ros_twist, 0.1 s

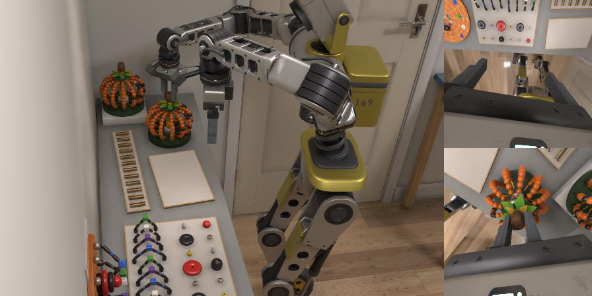R 465 -292 165, 0 0 -100, 89 -46 0, 24. L 336 224 408, 0 0 -100, 0 -100 0, 110. Base. Camera 373 1330 1160, -5 -80 -60, -100 2 5

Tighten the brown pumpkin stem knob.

right_twist: {linear: {x: -0.004, y: 0.001, z: -0.001}, angular: {x: 0.02, y: -0.07, z: -1.91}}
right_gripper: {position: 0.000}
left_twist: {linear: {x: 0.000, y: 0.000, z: 0.000}, angular: {x: 0.00, y: 0.00, z: 0.00}}
left_gripper: {position: 0.110}
cmd_vel: {linear: {x: 0.000, y: 0.000}, angular: {z: 0.00}}
